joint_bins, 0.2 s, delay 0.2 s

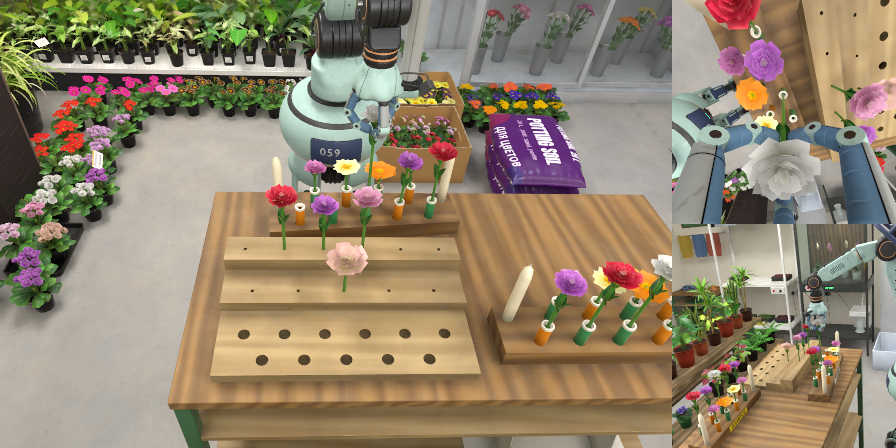R joints -8 6 106 -1 62 55, 419 55 274, 0 0 -100, 68 -74 0, 10, tips 0 -15 132, 11 7 132, -10 6 132. Torso joints 305. Base. Camera 1262 -60 820, -73 4 -69, 3 100 3

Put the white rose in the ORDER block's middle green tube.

128 130 131 128 123 128 11 128 128 128 128 128 128 128 128 128 128 128 128 128
